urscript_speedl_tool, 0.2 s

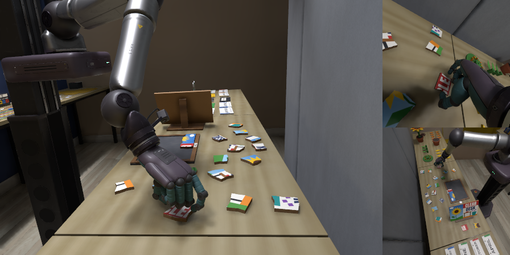R -46 305 473, 0 100 0, 86 0 -51, 36, tips 15 12 111, 15 82 112, 6 44 74, -10 40 66, -22 39 59. Base. Camera 319, -2 27 96, 100 7 0

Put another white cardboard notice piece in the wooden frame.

speedl(in_tool([0.002, 0.002, 0.031, 0.00, 0.00, 0.00]), a=5)
rq_move(174)
set_thumb([0.005, 0.025, -0.025])
set_index([0.006, -0.022, -0.024])
set_middle([0.000, 0.000, 0.000])
set_ring([0.000, 0.000, 0.000])
set_little([0.000, 0.000, 0.000])
set_base([0.000, 0.000, 0.00])
